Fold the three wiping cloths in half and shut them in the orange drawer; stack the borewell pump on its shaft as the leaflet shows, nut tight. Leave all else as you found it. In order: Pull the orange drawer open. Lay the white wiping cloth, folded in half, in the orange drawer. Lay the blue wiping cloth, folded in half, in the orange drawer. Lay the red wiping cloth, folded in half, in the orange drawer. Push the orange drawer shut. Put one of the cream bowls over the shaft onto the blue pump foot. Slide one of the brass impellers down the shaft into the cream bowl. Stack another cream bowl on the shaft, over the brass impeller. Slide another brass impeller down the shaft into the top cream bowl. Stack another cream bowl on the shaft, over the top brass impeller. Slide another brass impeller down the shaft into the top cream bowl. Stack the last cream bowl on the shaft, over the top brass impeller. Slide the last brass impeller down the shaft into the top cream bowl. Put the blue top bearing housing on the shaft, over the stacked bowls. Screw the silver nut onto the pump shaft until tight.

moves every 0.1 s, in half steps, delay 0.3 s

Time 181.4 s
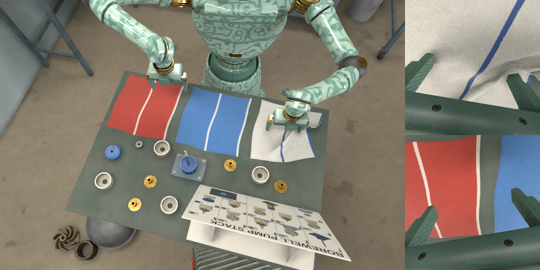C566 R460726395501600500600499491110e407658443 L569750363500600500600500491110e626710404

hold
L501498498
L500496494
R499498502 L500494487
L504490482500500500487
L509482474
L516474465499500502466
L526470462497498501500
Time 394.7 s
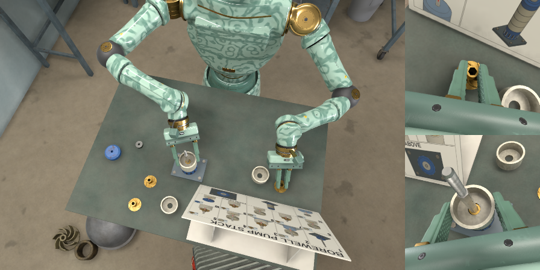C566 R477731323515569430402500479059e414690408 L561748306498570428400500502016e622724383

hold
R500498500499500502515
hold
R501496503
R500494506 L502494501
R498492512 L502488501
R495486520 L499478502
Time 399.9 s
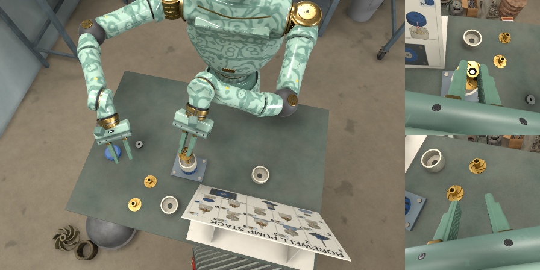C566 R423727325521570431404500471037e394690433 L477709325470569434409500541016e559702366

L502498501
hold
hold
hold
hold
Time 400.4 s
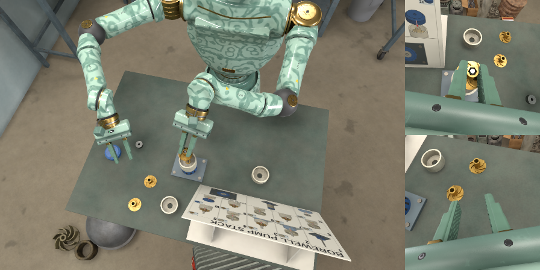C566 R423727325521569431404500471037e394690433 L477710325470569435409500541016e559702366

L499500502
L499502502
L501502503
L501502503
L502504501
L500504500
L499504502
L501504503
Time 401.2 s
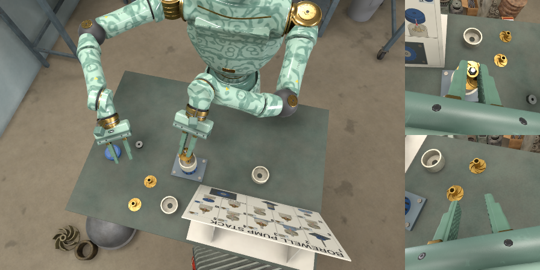C566 R423727325521570431404500471037e394690433 L477711325470569435409500541016e559703366

L501504503
L502504501
hold
L499502502
hold
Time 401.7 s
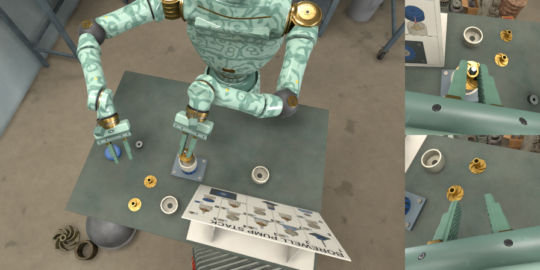C566 R423727325521569431404500471037e394690433 L477712325470569434409500541016e560704366

hold
hold
L500502500
L500504500
L499510502
L501514503
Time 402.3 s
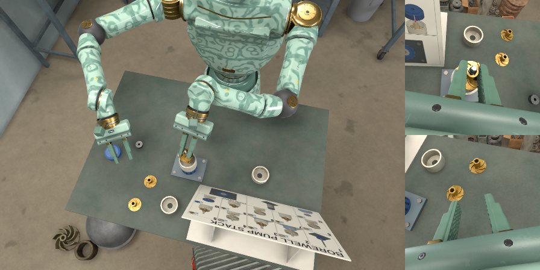C566 R423727325521570431404500471037e394690433 L477713325470569434409500541016e560704366

L500516500
L500518500
L499520502
L499522502
L500522500
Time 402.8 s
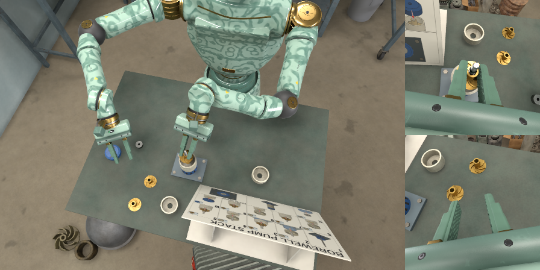C566 R423727325521570431404500471037e394690433 L477716325470569434409500541016e560706367

L500522500
L500520500
L499520502
L499516502
L500512500
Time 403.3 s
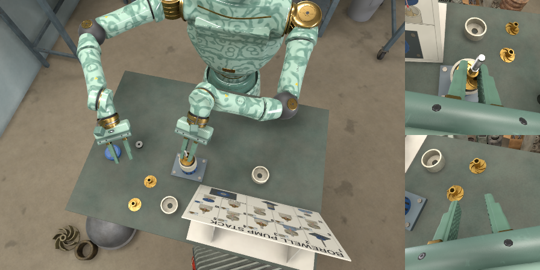C566 R423727325521570431404500471037e394690433 L477722325470570434409500541016e561709367

L500510500
L499508502
L499506502
L500506500
L500506500
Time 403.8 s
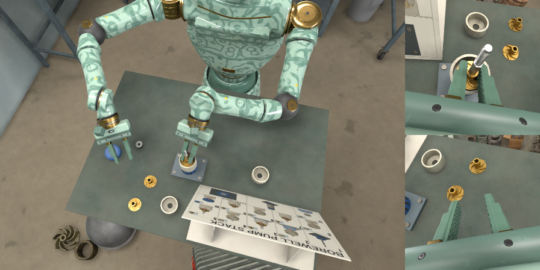C566 R423727325521569431404500471037e394690433 L477727325470569434409500541016e562712368

hold
L499502502
L499504502
hold
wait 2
L500502500
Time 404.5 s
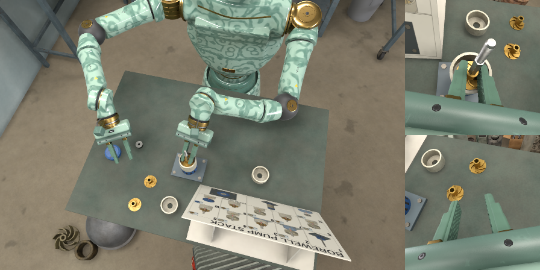C566 R423727325521569431404500471037e394689433 L477728325470569434409500541016e563713368

hold
L500500500500500500510
hold
L500500500500500500505
hold
L501498503
L501494503
L501492503
L501486503
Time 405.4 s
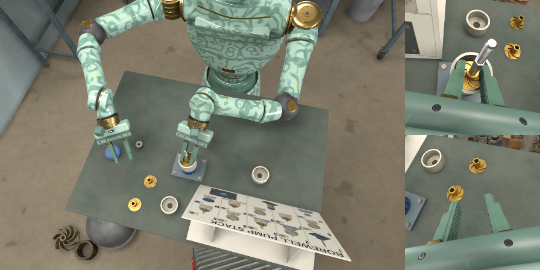C566 R423727325521570431404500471037e394690433 L477729325470569434409500541022e562713368

L502482505
L504480512
L508478520500500500504
L512476526
L517478531500500500505
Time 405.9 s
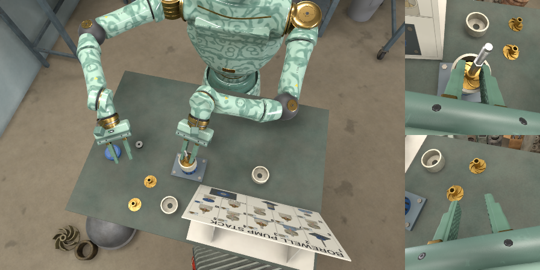C566 R423727325521569431404500471037e394689433 L478726325470569434409500541022e562711368

L525482532
L535488527500498500507e522510499
L550496515501496498500e532516499
L561504502501496498509
L573510492500494500500
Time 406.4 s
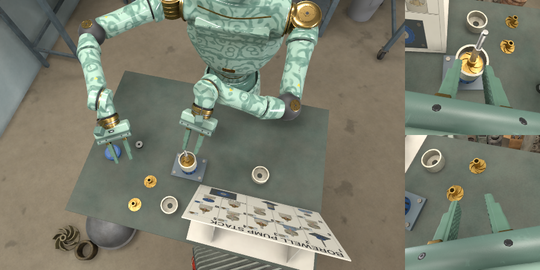C566 R423727325521569431404500471037e394690433 L482720332470569434409500541031e565711367

L581514486502494501509
L585518481503494499500
L586516479501494498508
L583516481500494500500
L583518481500494500506
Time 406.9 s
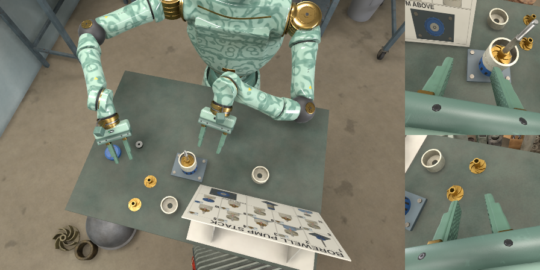C566 R423727325521569431404500471037e394690433 L499722333472569433407499538056e579715366

L582522478500494500500
L580526477501496498505e570516529
L574528475
L571534474500498500500
L562536473
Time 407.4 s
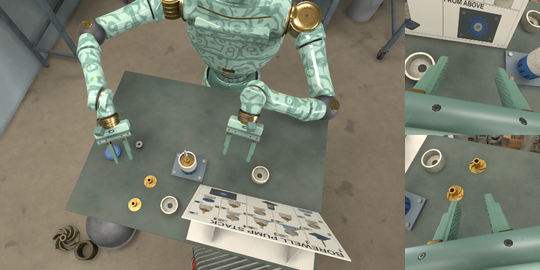C566 R423727325521569431404500471037e394690433 L522727327476569432405499533070e601718370

L551536476500498500503
L534534482
L521532488
L510532491
L503532492
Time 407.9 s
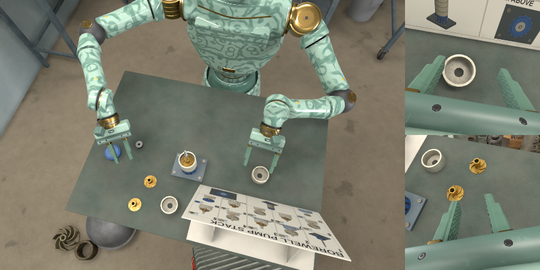C566 R423727325521570431404500471037e394689433 L540736319478570432405500531078e617721379

L498528495
L499522497
L498516499
L500510500
L500504500
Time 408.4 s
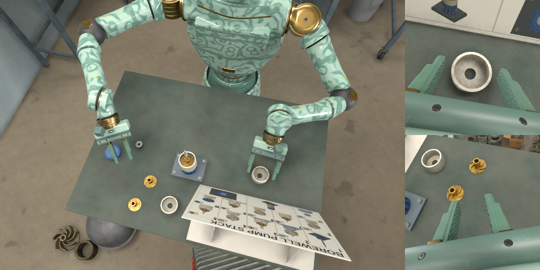C566 R423727325521570431404500471037e394689433 L542745316478570432405500531078e619724382

hold
hold
L500498500500500500497
hold
hold
L501498503500500500490
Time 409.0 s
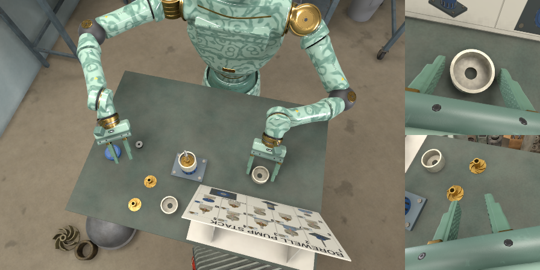C566 R423727325521569431404500471037e394689433 L542748316478570432405500531078e619725382

hold
hold
L500500500500500500481
hold
hold
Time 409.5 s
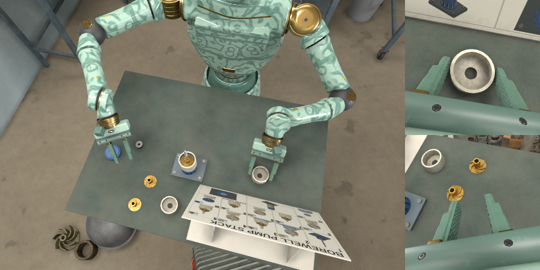C566 R423727325521570431404500471037e394689433 L542748316478570432405500531065e619725382

hold
L500500500500502500490
hold
hold
hold
hold
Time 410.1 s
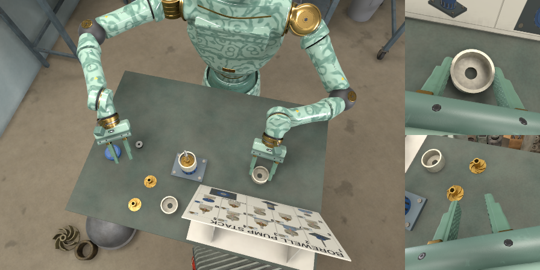C566 R423727325521569431404500471037e394689433 L542748316477570432405500532058e619725382

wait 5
L500494500
L500486500
L499474502
L499466502
L497458503
L490450503
L477446505
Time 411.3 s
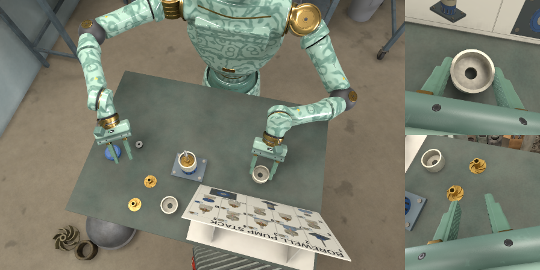C566 R423727325521569431404500471037e394689433 L542744316477570432405500532058e619724382

L466444507
L454444509500502500500
L445442512
L440442513500502500500
L438440512500504500500
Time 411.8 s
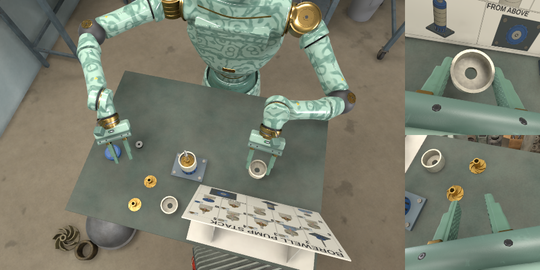C566 R423727325521570431404500471037e394689433 L536731317477570432405500532058e615719376

L440440513
L438442514497502501500e435470475
L436446513497504501500e433470479
L435448511e432464482
L431456510e430464488
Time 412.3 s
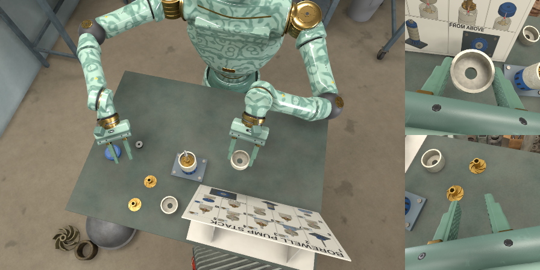C566 R423727325521570431404500471037e394689433 L520715320475570433406500534058e599711367

L428464511e428468494
L423472509
L421478508
L426484506
L432486506
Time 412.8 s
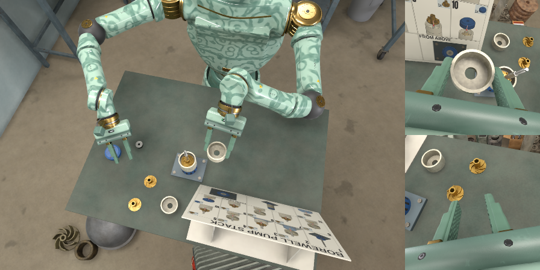C566 R423727325521570431404500471037e394689433 L500703323474569433407500536058e580702363

L445492506
L458498506
L469502504
L480502503
L489502502
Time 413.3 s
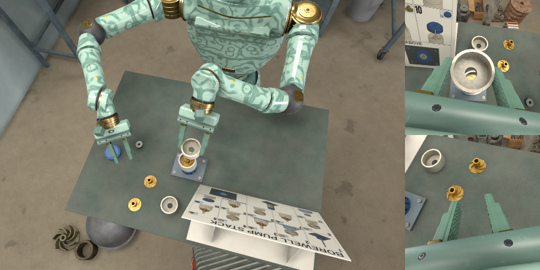C566 R423727325521570431404500471037e394689433 L482700324474570433407500536058e561695365

L495502502
L499506502
L499508502
L500514500
L501522503
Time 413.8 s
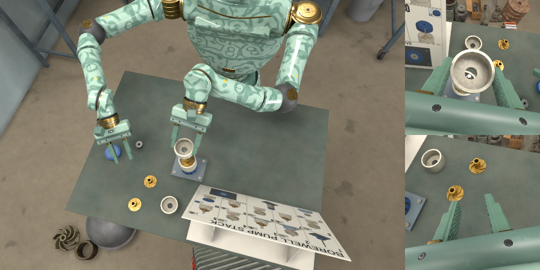C566 R423727325521570431404500471037e394689433 L477701325474569433407500536058e557695366

L501526503
L502528501
L500526500
L499522502
L501518503
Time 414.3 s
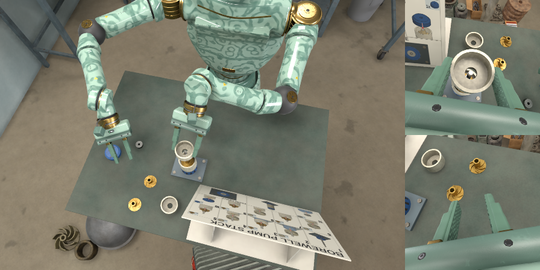C566 R423727325521570431404500471037e394689433 L477707325474569433407500536058e558698366

L502512501
hold
hold
hold
L501502503
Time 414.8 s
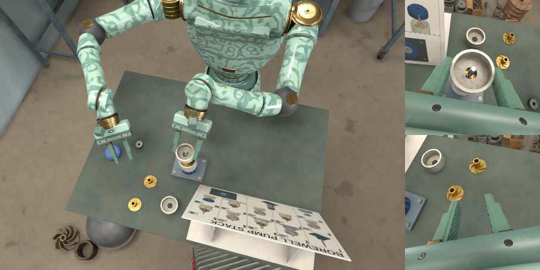C566 R423727325521570431404500471037e394689433 L477712325474569433407500536058e559701366

L501508503
L500516500
L500522500
L502526501
L501528503
L501526503
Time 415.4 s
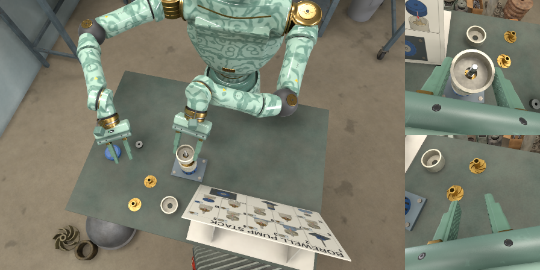C566 R423727325521570431404500471037e394689433 L477715325474569433407500536058e559703366

L501520503
L499514502
L500508500
L502506501
L502506501
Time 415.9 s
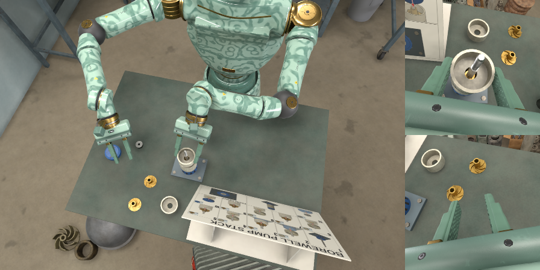C566 R423727325521570431404500471037e394689433 L477722325474569433407500536058e561707367

L502506501
L501506503
L499504502
L500504500
L500504500
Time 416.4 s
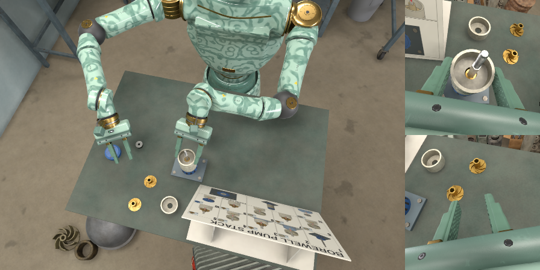C566 R423727325521569431404500471037e394689433 L478724325474569433407500536058e561708367

L500506500
L500508500
hold
hold
hold
L502504501
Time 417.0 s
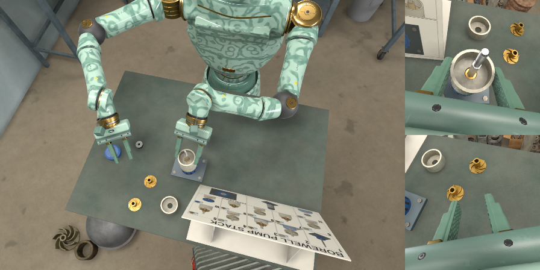C566 R423727325521569431404500471037e394689433 L477725325474569432407500536058e561708367

L502502501
L500500500503500499510
hold
L500500500500500500520
hold
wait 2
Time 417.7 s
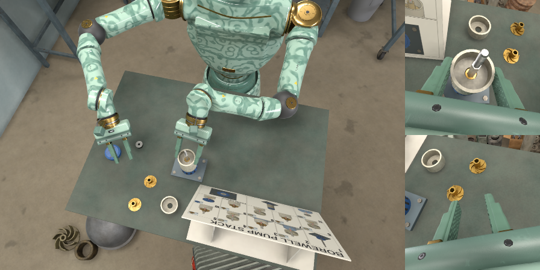C566 R423727325521569431404500471037e394689433 L477725325474570433407500536058e561708367

L501496503
L504494508
L506492513
L507488522
L511484529
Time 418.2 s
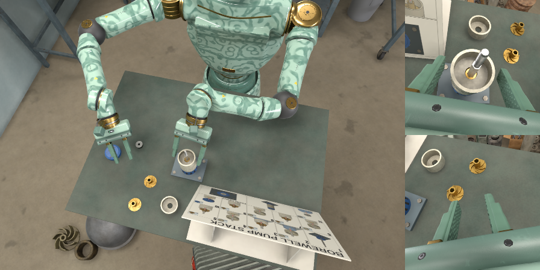C566 R423727325521569431404500471037e394689433 L478724325474569433407500536078e561708367

L517482536
L522480540
L532484535e518508498
L546490527e531512496
L564498518501498498500e549512494
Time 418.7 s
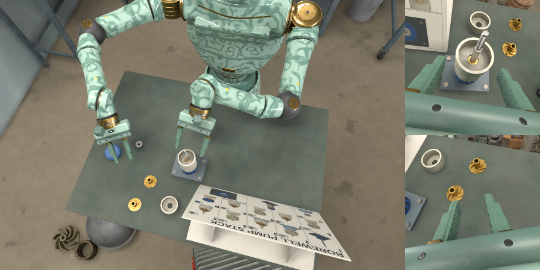C566 R423727325521569431404500471037e394689433 L481721332474569433407500536078e563708367

L576504512e563512495
L583506506502496501500e573514498
L588510503
R504500499 L590512504501498498500
R510504495 L590512504501496498500
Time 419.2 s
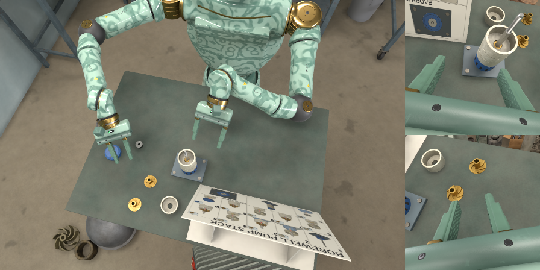C566 R423727325521569431404500471037e394689433 L497719338474569432406500535078e574711365

R519510490500498500500 L589510506
R524514485500496500500 L588512510
R534518480 L590512510e587510531
R540520476499498502500 L587514512501498498500e587510537
R543524473500496500500 L587514512e588504544
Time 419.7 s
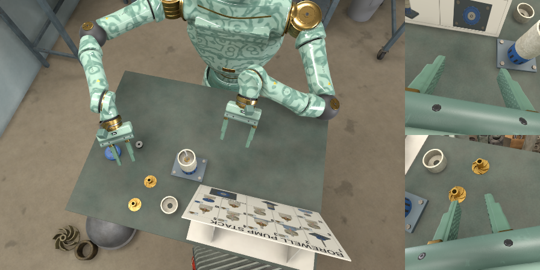C566 R425729323522570431405500470037e395690431 L521722339476569432406500533078e597714368

R543524473 L583512512e587498548
R538526475500498500500 L574510511502498501500
R531526477 L559508508
R522526480498498499500 L538504505
R514524484 L522502504
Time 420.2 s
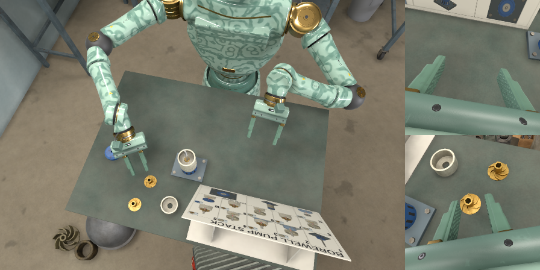C566 R436735316523570432405500467037e401693423 L544726342477569432405500532078e622716379

R508516488e511502487
R505510493
hold
hold
L501500503
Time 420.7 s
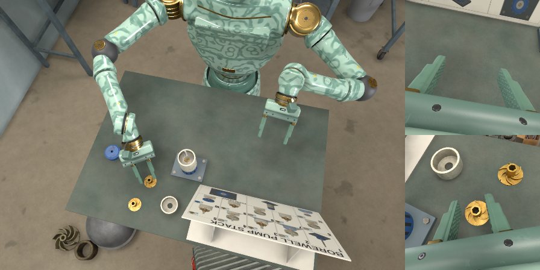C566 R441741311524569432406500466037e406696417 L552727343477569432405499532078e632713386

hold
R500500500
R500502500 L500498500
R501506503
R501512503
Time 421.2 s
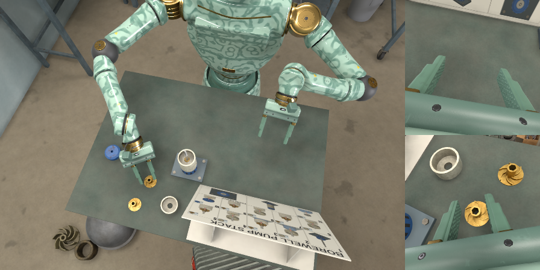C566 R441742311524569432406500466037e406696417 L552727343477570432405499532078e632713386

R499518502
R500520500
R500518500
R499514502
R499510502
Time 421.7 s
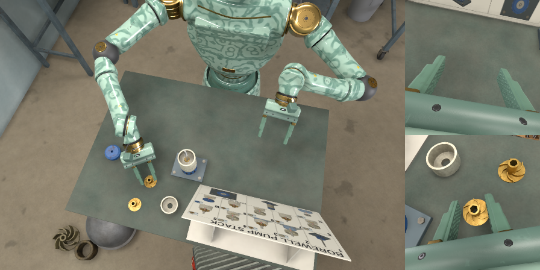C566 R441745311524569432406500466037e406697417 L552727343477570432405500532078e632713386

hold
hold
R502498501500500500494
hold
R499498502
